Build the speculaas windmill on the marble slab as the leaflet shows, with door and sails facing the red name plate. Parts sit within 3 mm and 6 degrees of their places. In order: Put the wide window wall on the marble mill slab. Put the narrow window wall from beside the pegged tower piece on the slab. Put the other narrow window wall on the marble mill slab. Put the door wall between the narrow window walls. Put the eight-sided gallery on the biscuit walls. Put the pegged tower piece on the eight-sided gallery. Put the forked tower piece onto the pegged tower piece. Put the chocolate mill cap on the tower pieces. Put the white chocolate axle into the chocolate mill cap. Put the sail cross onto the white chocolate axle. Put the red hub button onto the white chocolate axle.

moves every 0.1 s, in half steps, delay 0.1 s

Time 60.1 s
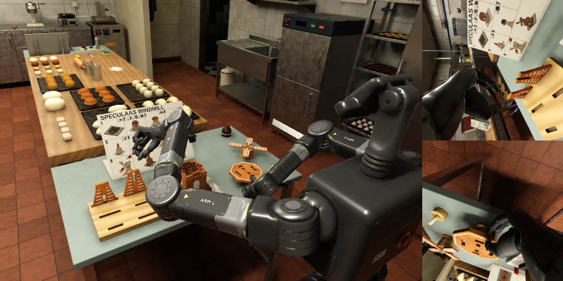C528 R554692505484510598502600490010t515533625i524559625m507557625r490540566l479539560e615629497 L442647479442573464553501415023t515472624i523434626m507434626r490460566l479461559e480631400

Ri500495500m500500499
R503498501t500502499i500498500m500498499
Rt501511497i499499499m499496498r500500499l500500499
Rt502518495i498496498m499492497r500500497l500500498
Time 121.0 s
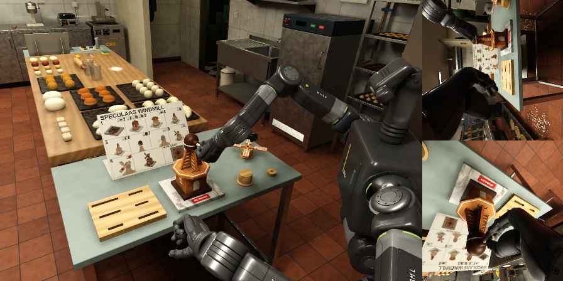C528 R500640486447521582482592465000t514537624i523551625m505553625r490543556l478542551e574580509 L487647375430568520481509402023t515472624i524435625m506434626r490460566l479461559e581627307

R498498508
R498498508
hold
hold
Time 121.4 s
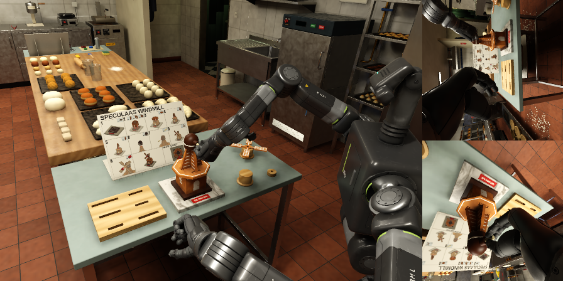C528 R498640487447521582482592465000t514537624i523551625m505553625r490543556l478542551e574581510 L487647375430568520481509402023t515472624i524435625m506434626r490460566l479461559e581627307

hold
R504498502502500499500t499504499i500498500m500497499
R504498502502498496500t500501500i500499500m500499500
Rt500499500i500501500m500501500
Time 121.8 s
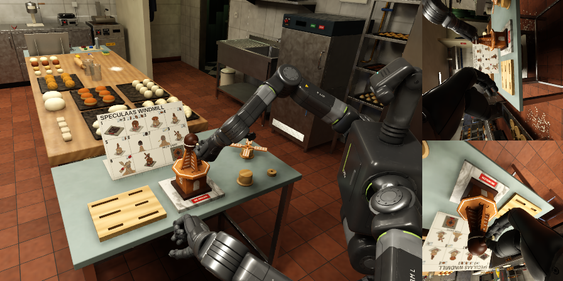C528 R498640488447521582482592465001t514537624i523552625m505553625r490543556l478542551e574581510 L487647375430568520481509402023t515472624i524435625m506434626r490460566l479461559e581627307

Rt500498500i500502500m500502500
Rt500498500i500503500m500503500
Rt500497500i500503500m500503500
Rt500492500i501510499m500511500r500498504l500500502
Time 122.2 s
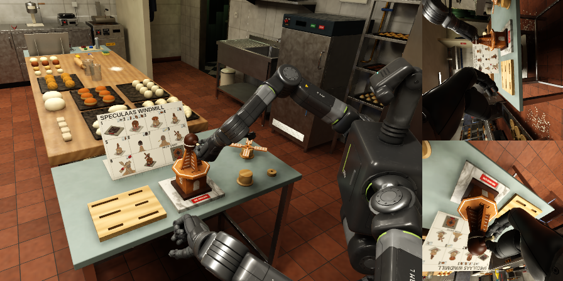C528 R498640488447521582483592466004t514535624i523554625m505555625r490543556l478542551e573581510 L487647375430568520481509402023t515472624i524435625m506434626r490460566l479461559e581627307

Rt501494500i500511500m500509500l500499503
Rt501501500i500504500m501502500r500498507l501498506
R503498501t501498500i500505501m501502500
R504498500t500493500i500508500m501507500r500500503l500500503
